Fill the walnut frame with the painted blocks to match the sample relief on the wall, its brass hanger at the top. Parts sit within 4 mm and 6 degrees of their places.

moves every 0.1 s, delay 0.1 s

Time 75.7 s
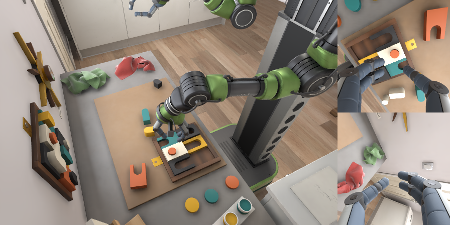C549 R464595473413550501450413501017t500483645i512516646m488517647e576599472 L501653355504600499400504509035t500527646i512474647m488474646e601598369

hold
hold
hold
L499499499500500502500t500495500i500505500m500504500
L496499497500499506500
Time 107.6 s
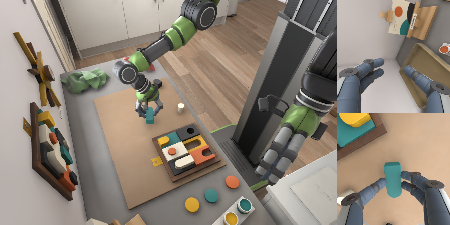C549 R480668394497600500400497504026t500478645i512521646m488521646e533589445 L545595292443550435533587538038t500528645i512473647m488473647e618599377

R561481457500545499500
R562490456499547498500i500492497
R562496455499547498500
R560503456499546499500
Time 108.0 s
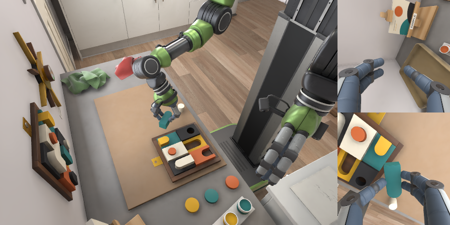C549 R500662380498600502415497552026t500478645i512521646m488520647e547594450 L545595292443550435533587538038t500528645i512473647m488473647e618599377

R556510458499543500500
R547516465499536500500
R536520474498528500500
R523518484498518500500
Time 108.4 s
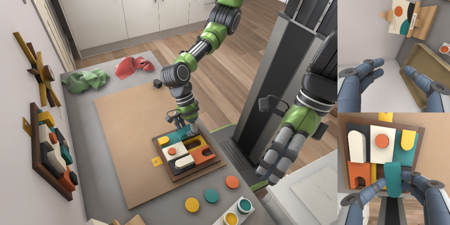C549 R517666367499600503447497585026t500478645i512521646m488520646e555596452 L545595292443550435533587538038t500528645i512473647m488473647e618599377

R513513492499510500500
R505507497
hold
hold
